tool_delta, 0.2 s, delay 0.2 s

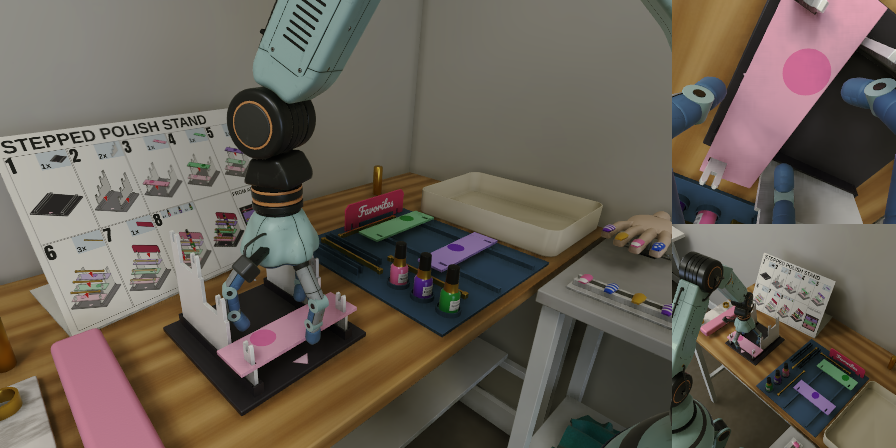R -64 331 459, 2 100 -2, -70 2 72, 92, tips 0 -54 147, 46 27 146, -47 27 146. Base. Camera 393, 0 40 92, 100 -1 0

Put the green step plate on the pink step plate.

R476508415500500500499t500500500i500499500m501500500
